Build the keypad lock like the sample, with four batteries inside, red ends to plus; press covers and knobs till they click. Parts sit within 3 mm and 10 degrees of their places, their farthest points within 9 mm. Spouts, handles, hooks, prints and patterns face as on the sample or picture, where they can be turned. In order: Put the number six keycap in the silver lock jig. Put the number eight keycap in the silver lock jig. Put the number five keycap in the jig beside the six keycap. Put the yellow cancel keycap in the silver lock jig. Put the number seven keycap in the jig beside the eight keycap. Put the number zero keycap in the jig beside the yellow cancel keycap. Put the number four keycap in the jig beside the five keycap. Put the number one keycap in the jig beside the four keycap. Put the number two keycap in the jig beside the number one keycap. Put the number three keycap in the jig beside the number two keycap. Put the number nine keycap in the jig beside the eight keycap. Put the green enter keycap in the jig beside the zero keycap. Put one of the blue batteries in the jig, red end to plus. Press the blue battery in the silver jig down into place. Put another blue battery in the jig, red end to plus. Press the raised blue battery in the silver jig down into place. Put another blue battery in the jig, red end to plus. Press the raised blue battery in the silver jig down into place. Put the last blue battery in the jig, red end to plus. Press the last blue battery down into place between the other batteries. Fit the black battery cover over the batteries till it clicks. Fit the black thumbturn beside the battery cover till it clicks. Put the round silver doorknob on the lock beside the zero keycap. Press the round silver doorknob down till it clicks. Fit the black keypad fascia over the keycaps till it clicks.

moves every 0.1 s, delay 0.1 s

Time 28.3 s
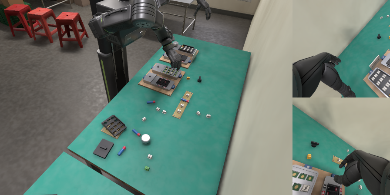C546 R544660463502600498572497430013t513521604i513558605m505537563r492534556l482533550e492571428 L593625568500600500421500561081t513510603i518411604m503410605r489410602l476412586e528615629

R536514439500482500500
R536515439500481500500e477531466
R536515439500481500500e480533471
R536514438500481500500e482537474
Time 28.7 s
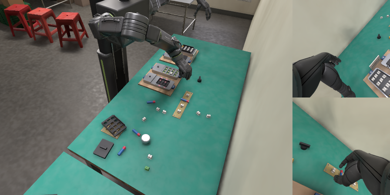C546 R555663447501600499583499444013t513521604i513558605m505537563r492534556l482533550e486578418 L593625568500600500421500561081t513510603i518411604m503410605r489410602l476412586e528615629

R536514437500482500500
R536515437500482500500e494534488
R537515438500482499500e502535495
R537515439500482499500
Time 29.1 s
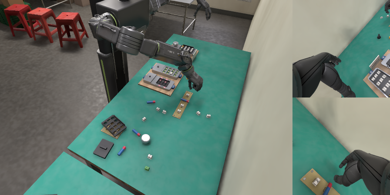C546 R568669425499600500593501464013t513521604i513558605m505537563r492534556l482533550e482591411 L593625568500600500421500561081t513510603i518411604m503410605r489410602l476412586e528615629

R537515440500482499500
R535518444499483498500
R530522451500486498500
R519527466500491498500
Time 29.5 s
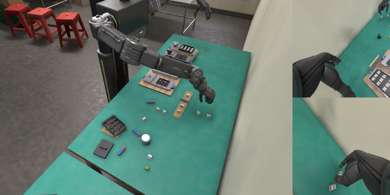C546 R580674407499600500598501483013t513521604i513558605m505537563r492534556l482533550e488606415 L594625568500600500421500561081t513510603i518411604m503410605r489410602l476412586e528615629

R509529482500495499500
R502522493
hold
hold
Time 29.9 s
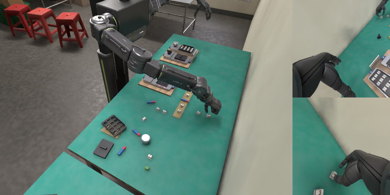C546 R583681400499600500599501489013t513521604i513558605m505537563r492534556l482533550e491615419 L594625568500600500421500561081t513510603i518411604m503410605r489410602l476412586e528615629

hold
hold
hold
R497505500
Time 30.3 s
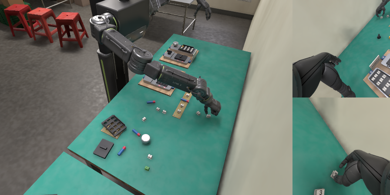C546 R583682400500600500599500489013t513521604i513558605m505537563r492534556l482533550e491616419 L593625568500600500421500561081t513510603i518411604m503410605r489410602l476412586e528615629

R496509499
R496512498
R496511499
R497508499
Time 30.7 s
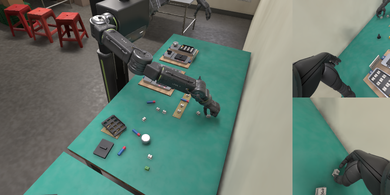C546 R583685400500600500599500489013t513521604i513558605m505537563r492534556l482533550e492618420 L593625568500600500421500561081t513510603i518411604m503410605r489410602l476412586e528615629

hold
hold
hold
hold
R499499501500499500500t500502500i500497500
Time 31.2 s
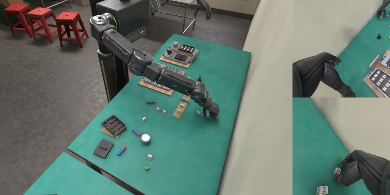C546 R583687400500600500599500489013t513521604i513558605m505537563r492534556l482533550e492619420 L593625568500600500421500561081t513510603i518411604m503410605r489410602l476412586e528615629

R499499501500498500500t500504500i500495500
Rt500504500i500495500
R498497500t500504500i500495500
R498488500500499500500t500503500i500497500
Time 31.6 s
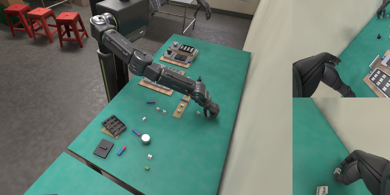C546 R583687400500600500600500490007t513525604i513553605m505537563r492534556l482533550e492619421 L594625568500600500421500561081t513510603i518411604m503410605r489410602l476412586e528615629

R496478503500498499500t500501500i500497499
R490473518500493499500t500505498i501493497m500500498r500500499l500500499e484473480
R480474536500487499500t501510497i502489496m500500497r500500497l501500498
R471481552500482500500t501511497
